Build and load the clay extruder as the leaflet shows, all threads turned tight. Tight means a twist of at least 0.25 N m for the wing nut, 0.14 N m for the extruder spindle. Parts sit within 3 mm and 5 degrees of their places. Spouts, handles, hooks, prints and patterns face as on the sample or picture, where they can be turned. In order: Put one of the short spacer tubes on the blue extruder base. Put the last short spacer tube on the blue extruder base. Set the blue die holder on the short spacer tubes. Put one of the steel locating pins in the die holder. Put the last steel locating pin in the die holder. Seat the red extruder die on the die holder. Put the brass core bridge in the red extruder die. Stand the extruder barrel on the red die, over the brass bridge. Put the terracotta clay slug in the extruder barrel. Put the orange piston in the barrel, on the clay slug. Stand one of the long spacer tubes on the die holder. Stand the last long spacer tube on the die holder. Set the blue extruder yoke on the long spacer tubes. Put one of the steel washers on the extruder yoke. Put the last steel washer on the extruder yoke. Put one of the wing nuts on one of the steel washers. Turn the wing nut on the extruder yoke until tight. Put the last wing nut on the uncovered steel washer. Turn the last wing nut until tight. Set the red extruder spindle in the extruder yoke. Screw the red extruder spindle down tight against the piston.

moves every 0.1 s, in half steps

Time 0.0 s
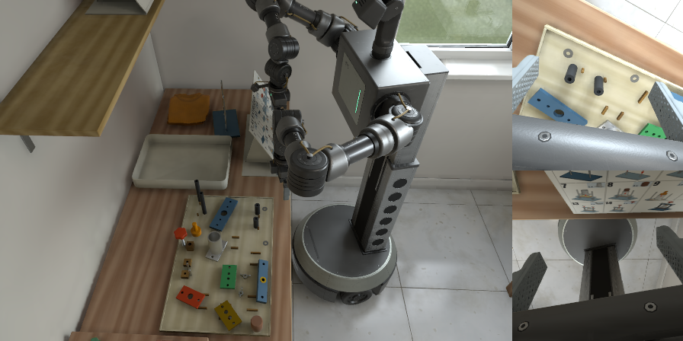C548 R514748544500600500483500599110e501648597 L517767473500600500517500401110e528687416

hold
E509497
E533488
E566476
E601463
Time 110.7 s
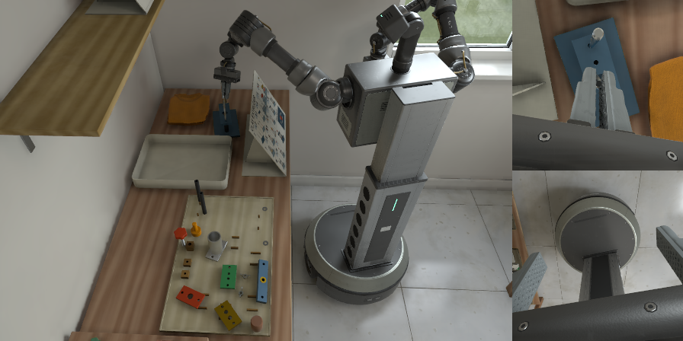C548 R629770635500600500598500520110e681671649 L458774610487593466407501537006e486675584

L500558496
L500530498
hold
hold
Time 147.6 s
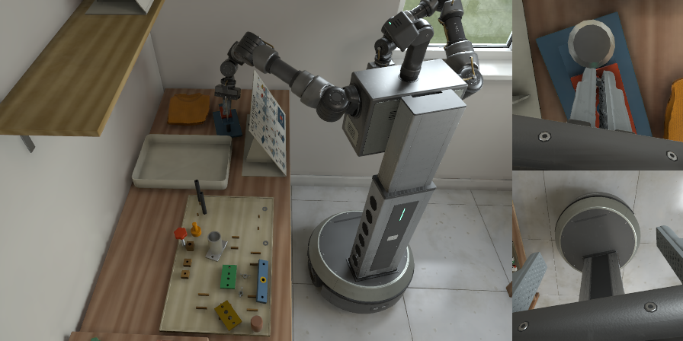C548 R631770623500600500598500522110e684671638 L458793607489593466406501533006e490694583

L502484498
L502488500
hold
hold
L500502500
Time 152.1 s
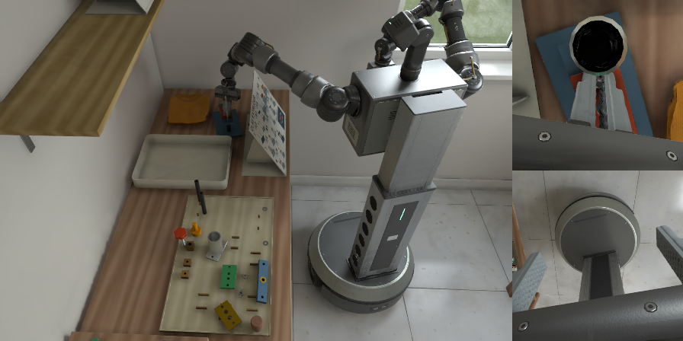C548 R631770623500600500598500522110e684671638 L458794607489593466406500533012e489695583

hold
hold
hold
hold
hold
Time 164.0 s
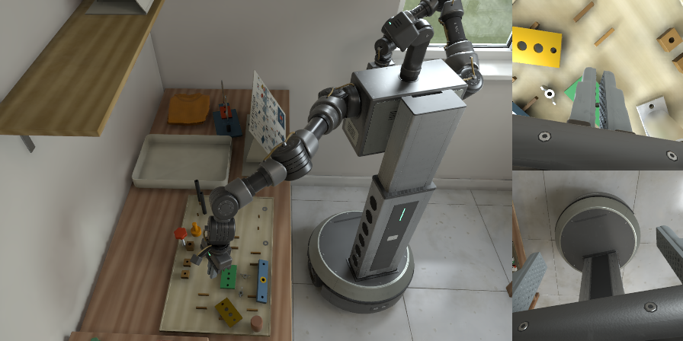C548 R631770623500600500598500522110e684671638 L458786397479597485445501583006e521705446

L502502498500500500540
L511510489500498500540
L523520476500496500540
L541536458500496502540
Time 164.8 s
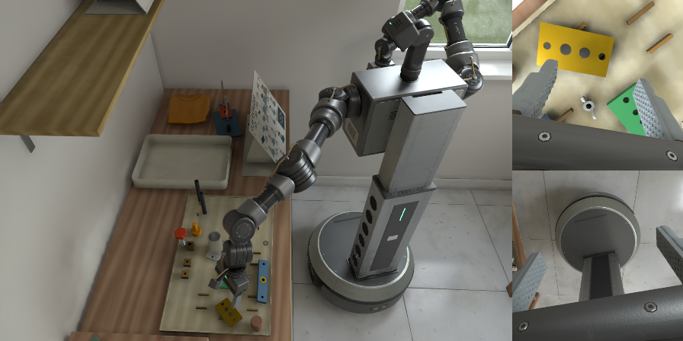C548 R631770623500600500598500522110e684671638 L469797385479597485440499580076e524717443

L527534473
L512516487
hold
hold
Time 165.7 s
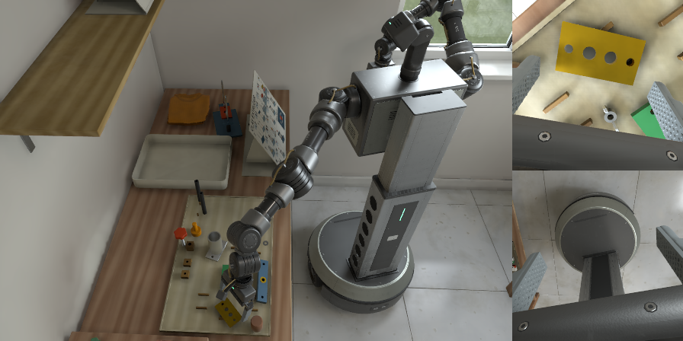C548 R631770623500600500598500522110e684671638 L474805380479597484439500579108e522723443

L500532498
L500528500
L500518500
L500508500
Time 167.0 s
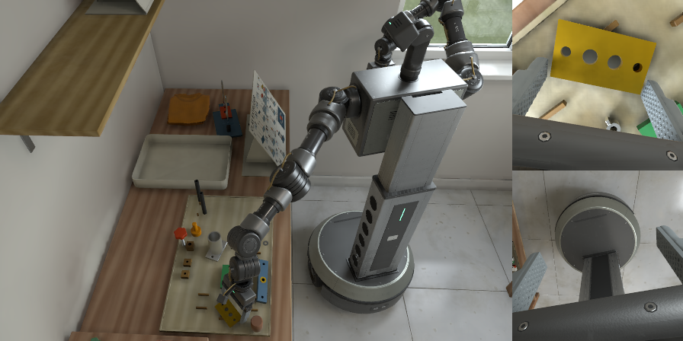C548 R631770623500600500598500522110e684671638 L474811380479597484438500579088e521728445

hold
L500498500500500500493
hold
L500498500500500500493
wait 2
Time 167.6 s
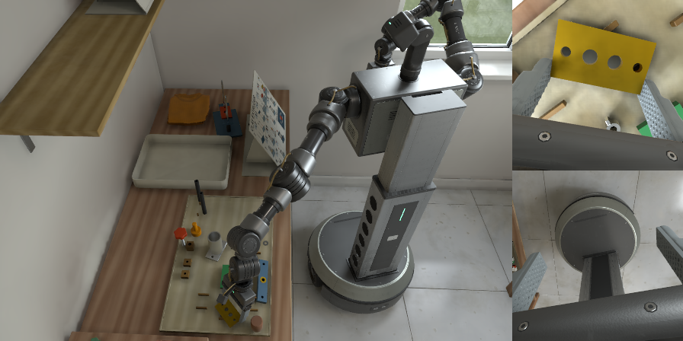C548 R631770623500600500598500522110e684671638 L474811380480597484438500579087e520728445

hold
L500490500
L500480500
L502470498
L502466500
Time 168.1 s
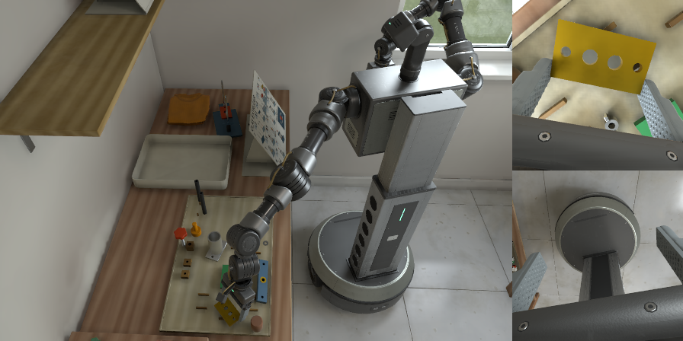C548 R631770623500600500598500522110e684671638 L474808380480597484438500579086e521726444

L502466500
L502472500
L502484500
L500492500
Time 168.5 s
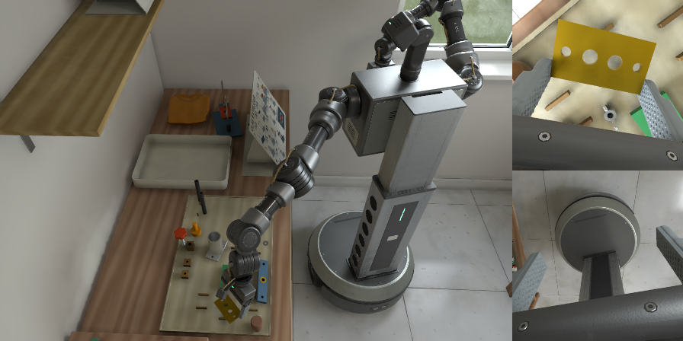C548 R631770623500600500598500522110e684671638 L474803380480597484438500579086e523721443

hold
hold
hold
L500482502
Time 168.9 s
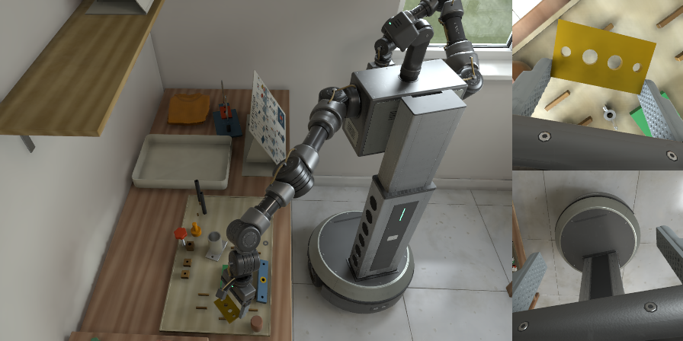C548 R631770623500600500598500522110e684671638 L474803380480597484438500579086e523721443

L495462506
L479438522498502502500e502474500
Re500500500 L463428544500504500500e494482503
L452444565502504500500e492498503
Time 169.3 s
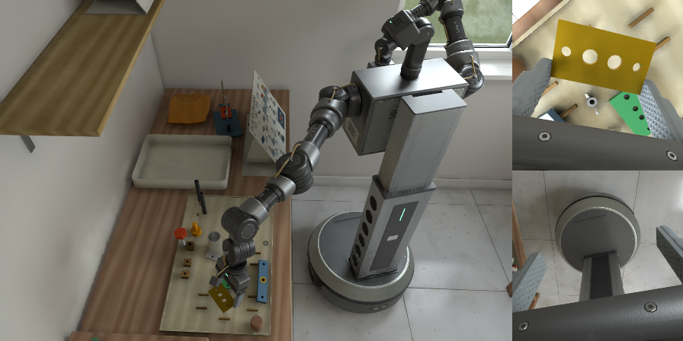C548 R631770623500600500598500522110e683670638 L469791385479596484439500580086e523717443

Re502504496 L443464572502506498500e496508502
L439470578502506500500e498504500
L432474583500506500500e489496507
L428464588500506502500e481480510
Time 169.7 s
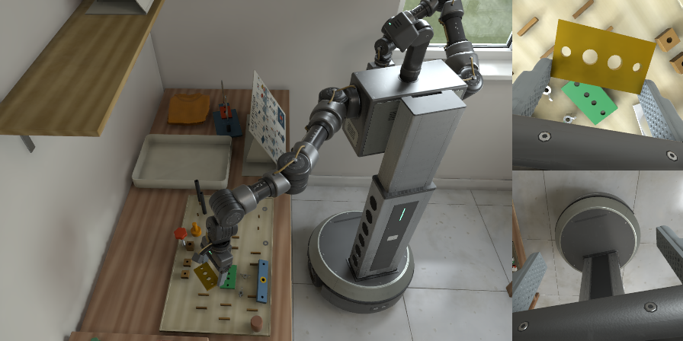C548 R631770622500600500598500522110e684671638 L456785401479597484442501582086e522717444

L431468597500506500500e478464514
L436466599500506502500e478452514
L444470602500508500500e478450518
L450464603502508500500e479440522
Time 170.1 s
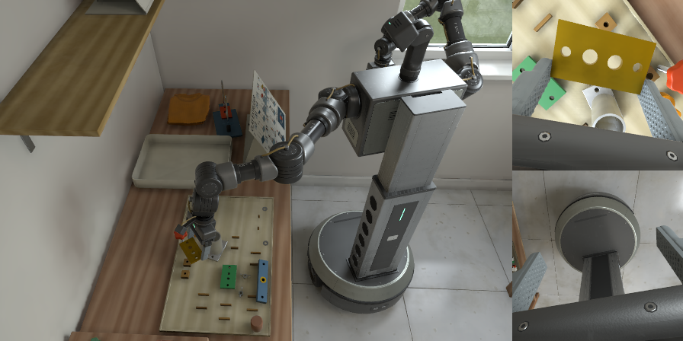C548 R631770623500600500598500522110e684671638 L443779421478596485447501585086e517709447

L458464606502508500500e477434526
L465464609500506500500e478430530
L471460611500506500500e478442530
L477460610500506500500e482446530
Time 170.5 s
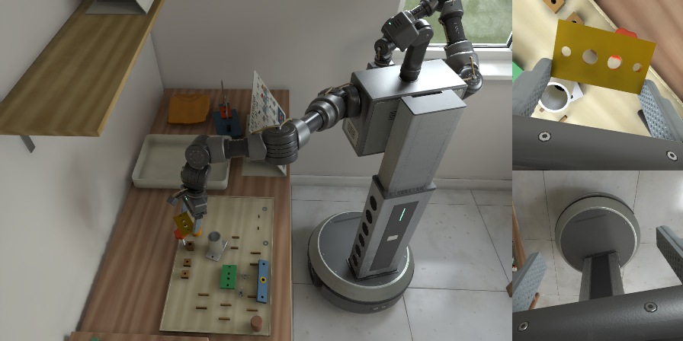C548 R631770623500600500598500522110e683671638 L437772443478597486450501587086e513696452

L483458615502508502500e483452528
L491460616e485456528
L497458612502506500500e484452532
L499458613500506500500e482454536
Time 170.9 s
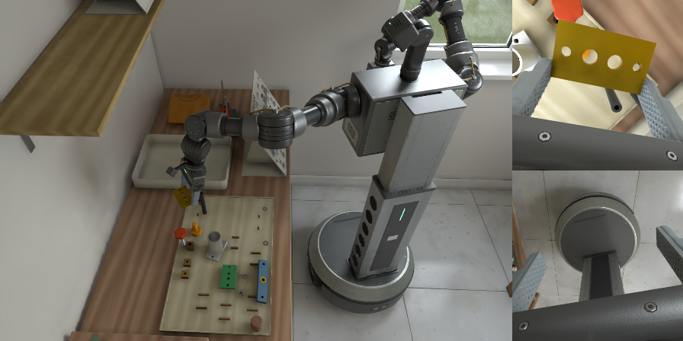C548 R631770623500600500598500522110e684671638 L435764466477597488454500589086e509687458

L501458615500508500500e479456540
L501460615500508500500e481450546
L503458613502506500500e478450552
L503458613502506500500
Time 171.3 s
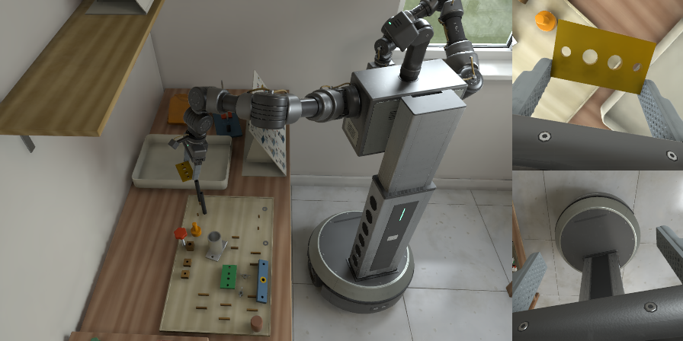C548 R631770623500600500598500522110e683670638 L435756488477597489458500591086e505677468

L505460615500506500500e476462556
L507464616500506502500e477458562
L511468618500506500500e477464564
L513472616502508500500e473476559
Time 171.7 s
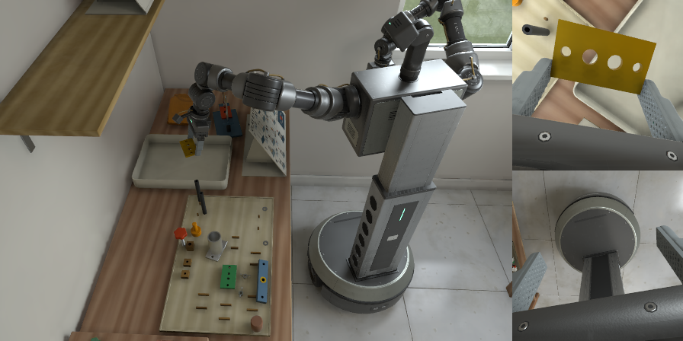C548 R631770623500600500598500522110e683671638 L437750512476597490462501592086e500669479

L515474616e476470568
L519480617500506500500e481464574
L521484617500506500500e481472578
L525486620500508500500e477482574
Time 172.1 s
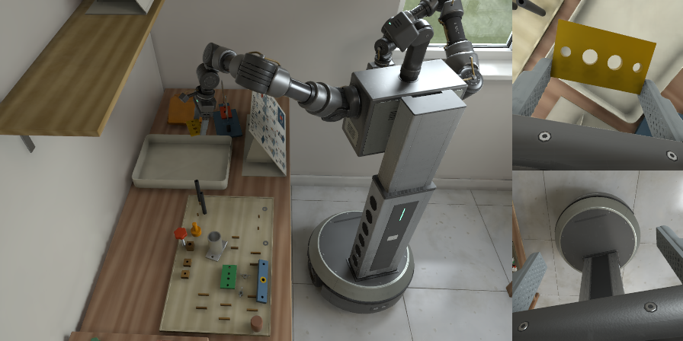C548 R631770623500600500598500522110e683671638 L440746535476597490466501594086e495663494

L527488618502506500500e477488574
L529494618502506500500
L531498614502506500500
L533500615500506500500
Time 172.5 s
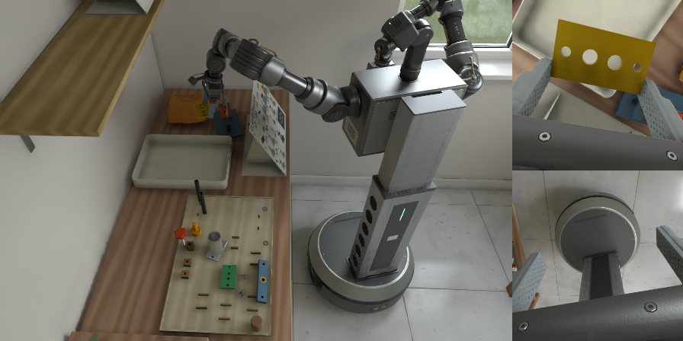C548 R631770623500600500598500522110e683671638 L446746559475597492470500595086e491661510

L535500613500506500500
L535502613500506502500
L535502613502506502500
L535502613502506500500
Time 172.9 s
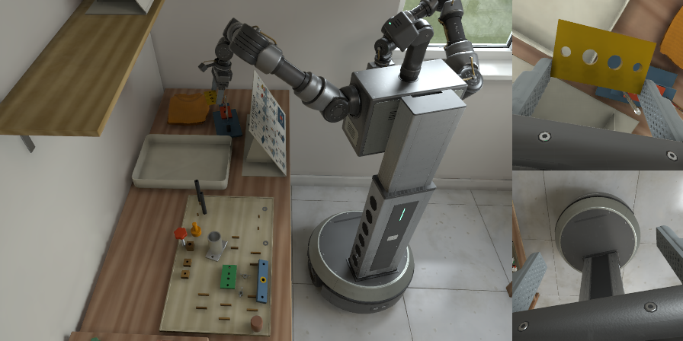C548 R631770623500600500598500522110e683671638 L453746582475596492473501596086e490659529

L535502613502506500500
L533502613502506500500
L535502615500506500500e519506601
L532512608500506500500e509524594
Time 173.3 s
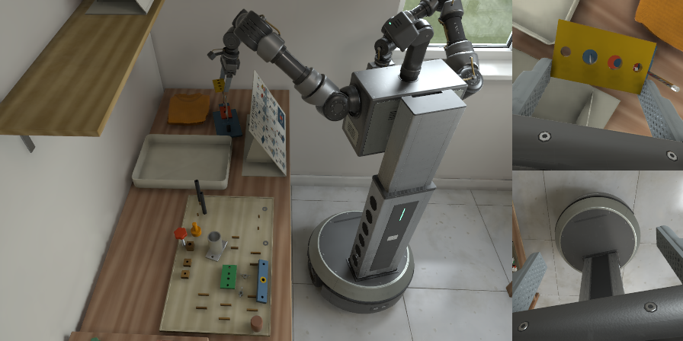C548 R631770623500600500598500522110e683671638 L460748604475597493477501597086e493659550

L529532600500506500500e506534589
L518558574e492546570
L505580541502502502500e475558543
L496592514
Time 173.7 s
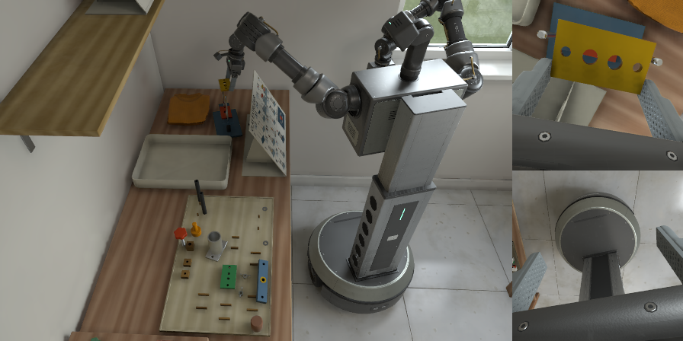C548 R631770623500600500598500522110e684670638 L463761618474596494480501598086e492668565

L492596499
L492590497
L494586497
L496574498
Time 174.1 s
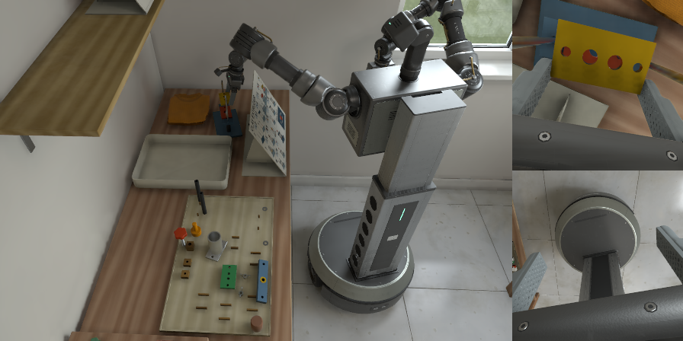C548 R631770623500600500598500522110e684671638 L462779617474596494480500598086e487678568

L496558498
L496534498
hold
hold
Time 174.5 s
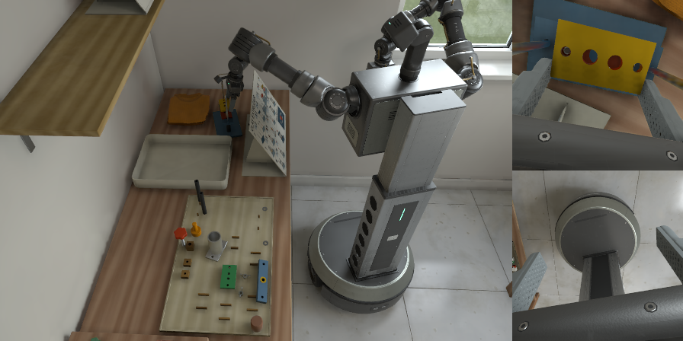C548 R631770623500600500598500522110e684671638 L461786617474596495480500598086e486683570

L502496500
hold
L500500500
L500504498
L502510498
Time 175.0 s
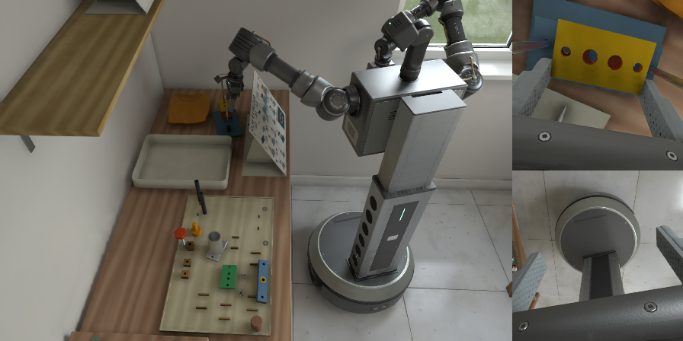C548 R631770623500600500598500522110e684671638 L461786617474596495480500598086e486684570

L502514498
L502514500
L500512500
L500510500
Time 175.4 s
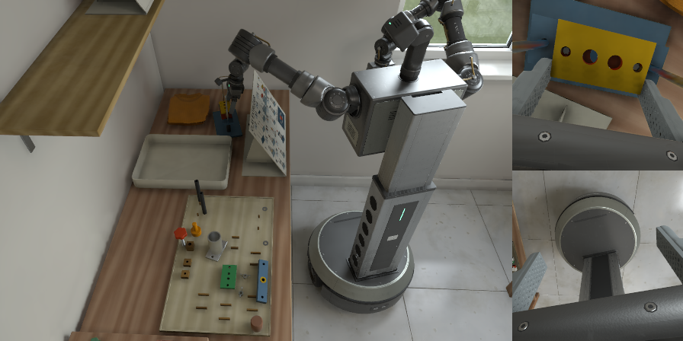C548 R631770623500600500598500522110e684671638 L461789617474596495480500598086e486685571

hold
hold
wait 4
L502496498
hold
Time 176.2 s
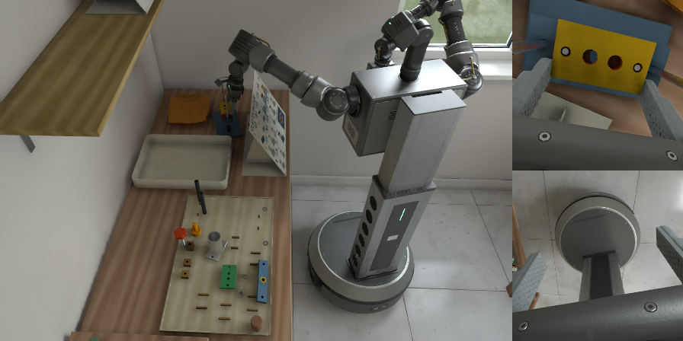C548 R631770623500600500598500522110e684671638 L461790617474596495480500598086e485686571

hold
hold
L500506500
L500516500
L500518500
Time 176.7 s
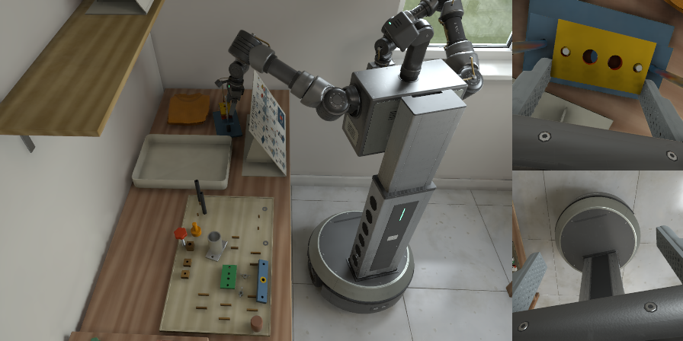C548 R631770623500600500598500522110e684671638 L461791617474596495480500598086e485687572

L500516500
L500512500
L502510498500500500500
hold
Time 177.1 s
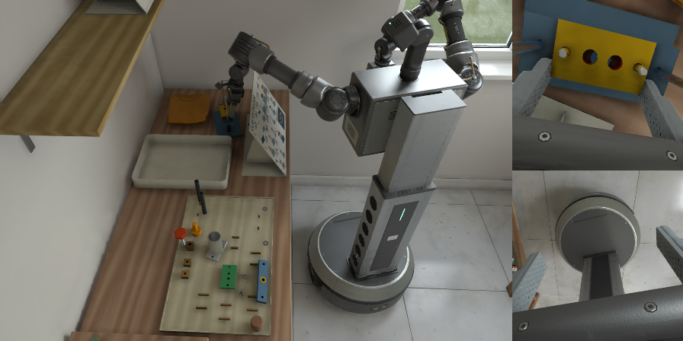C548 R631770623500600500598500522110e684671638 L461795617474597495480500598086e485689573

hold
L500498500
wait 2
L500500500500500500510
L500500500500500500505
hold
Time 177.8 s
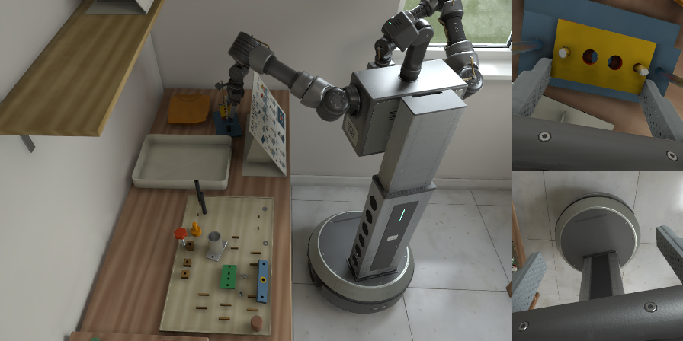C548 R631770623500600500598500522110e684671638 L461795617475597495480500598091e485689573

hold
hold
hold
L502480498
L502458498
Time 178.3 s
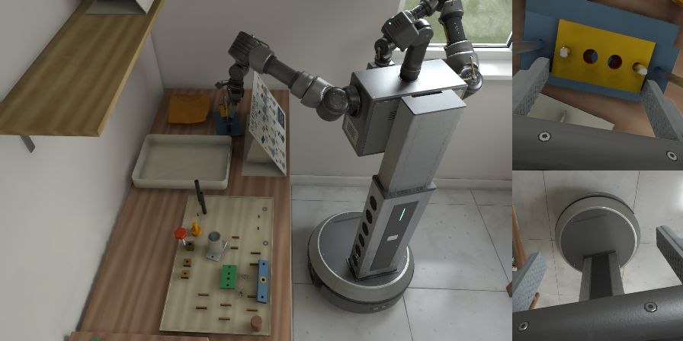C548 R631770623500600500598500522110e684671638 L461793617475597495480500598091e485688572

L500440500
L500430500
L500414500
L502396500
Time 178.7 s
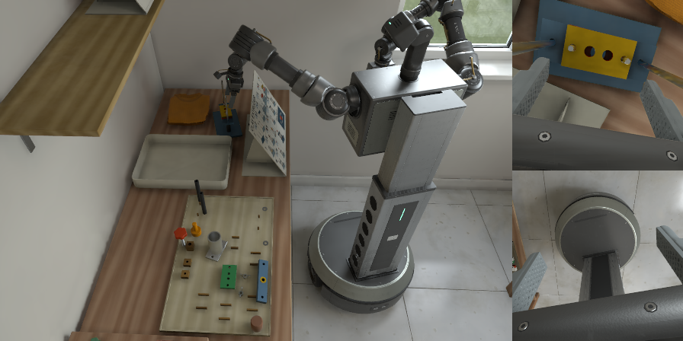C548 R631770623500600500598500522110e684671638 L461778617475597495480500598091e487680568

L502386500
L500386496
L501396476500502500500
L500410450500504498500e502458434
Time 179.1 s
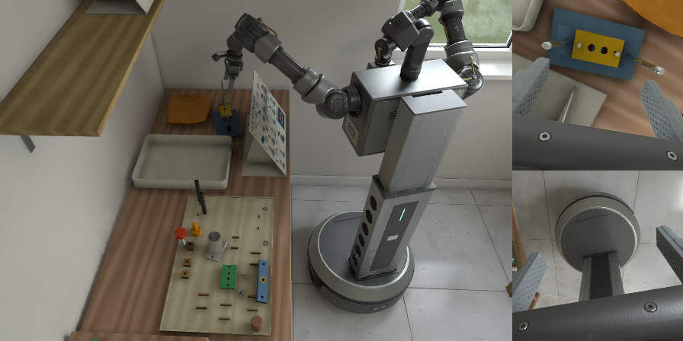C548 R631770623500600500598500522110e684671638 L461756614474597495481500598091e491668562

L497438417500506496500
L496466395500508496500e480480389
L495488385498510496500e487482386
L497496383498510496500e497482385
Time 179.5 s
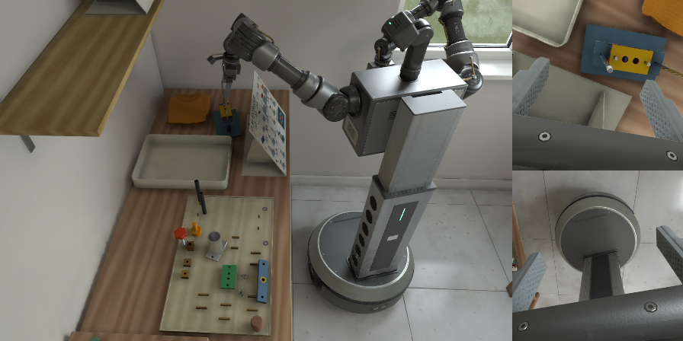C548 R631770623500600500598500522110e684671638 L460749593477597497487500599091e488663541

L499502385498510496500e497496383
L499506385500510496500e503498384
L497510383499510494500e511500387
L497512381499510494500e515506387
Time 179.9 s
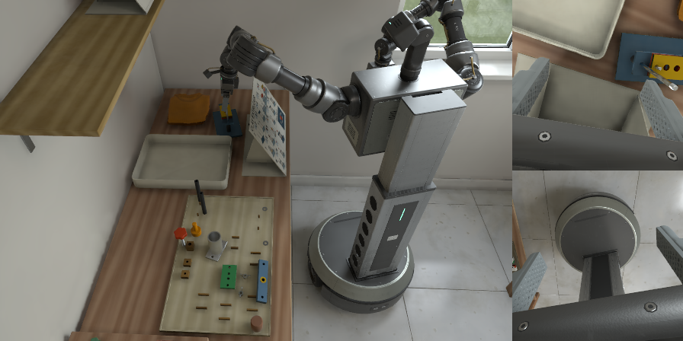C548 R631770623500600500598500522110e684671638 L460750570480598499494500600091e489662517

L499516383499510494500e517516389
L499516383498512496500e522518392
L497518383498510496500e530514399
L497518383498510496500
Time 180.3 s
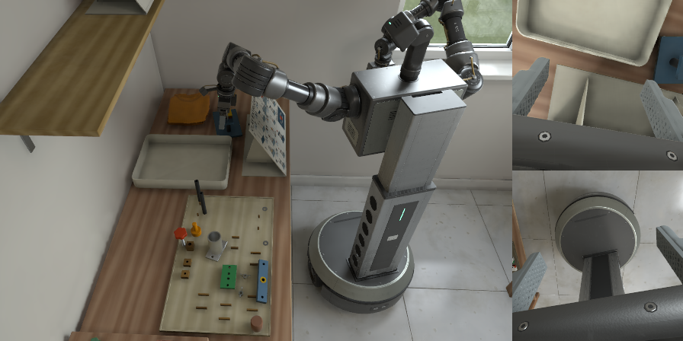C548 R631770623500600500598500522110e684671638 L460754547484599501501500600091e493666495

L499518385498510496500e539520408
L499520385498510496500e542524410
L499522385498510496500
L497524383498510496500
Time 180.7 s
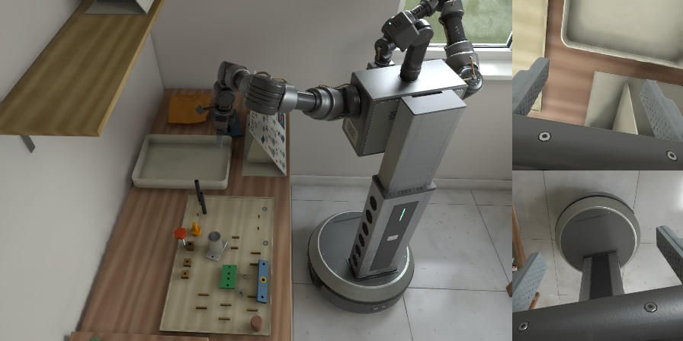C548 R631770623500600500598500522110e684671638 L459758524487599501509500600091e501670477

L497524385498510496500
L497524385498510496500
L499524387498510496500
L499526385498510496500
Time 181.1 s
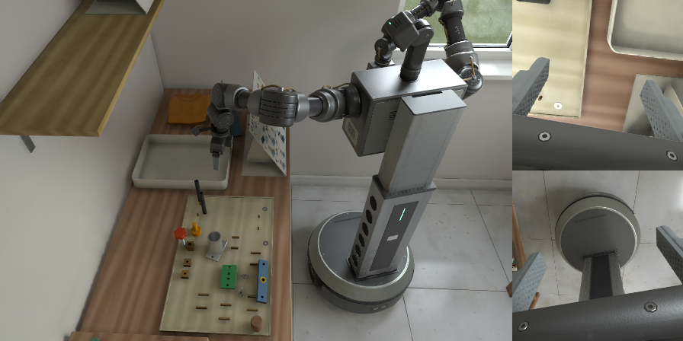C548 R631770623500600500598500522110e684671638 L459764501490599502516500599091e511673465

L499528387498510496500
L497530387498510496500
L497530387496510496500
L497530389496512496500
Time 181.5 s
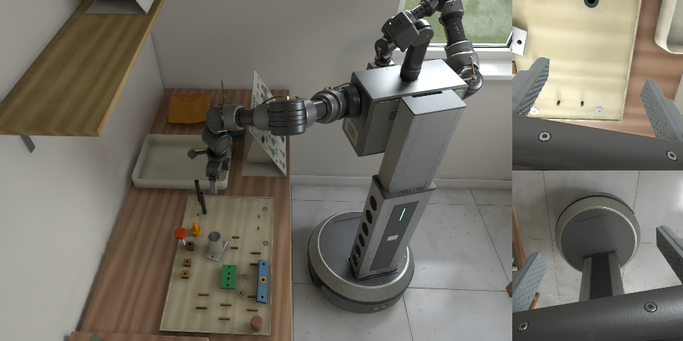C548 R631770623500600500598500522110e684671638 L459769481493600502522500598091e517676459

L499532389496512496500
L499534389498510496500
L499538387498510496500
L498540391498510496500
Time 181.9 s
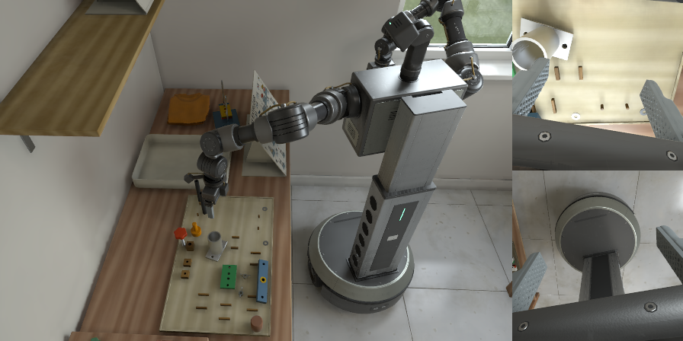C548 R631770623500600500598500522110e684671638 L458777456497600502530499595091e518680456

L498544395496510496500
L497544405496510498500
L498542429498508498500
L499532458498506498500
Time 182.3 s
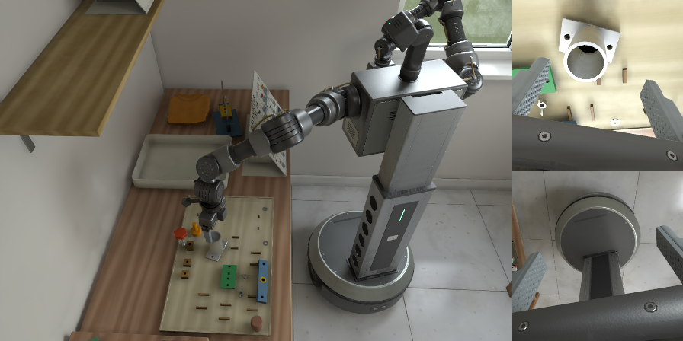C548 R631770623500600500598500522110e684671638 L458786439500600501536499593091e514687455

L500518484
L500506496
hold
hold
